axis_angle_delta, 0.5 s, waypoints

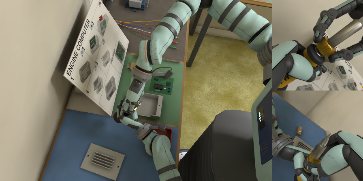R 486 -47 995, 3 10 -99, 35 93 10, 19, tips 13 23 104, 18 55 105, 4 55 105. L 520 -87 959, 33 -92 20, -92 -37 -14, 0, tips 12 -41 100, 17 -34 102, 3 -37 102. Base. Camera 458 321 1736, 3 -51 -86, -98 -17 6

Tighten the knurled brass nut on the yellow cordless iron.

right position: -0.2 0.1 -0.2; rotation: 0.44 -0.05 -0.90 30.7; gripper: 0.4; thumb: 0.2 1.2 -0.3; index: -0.1 -0.8 -0.2; middle: 0.0 -0.4 -0.1
left position: 0.0 0.1 0.0; rotation: 0.65 0.23 0.73 0.2; thumb: 1.5 -2.8 -2.0; index: -0.3 2.5 -2.0; middle: 0.1 0.9 -0.6
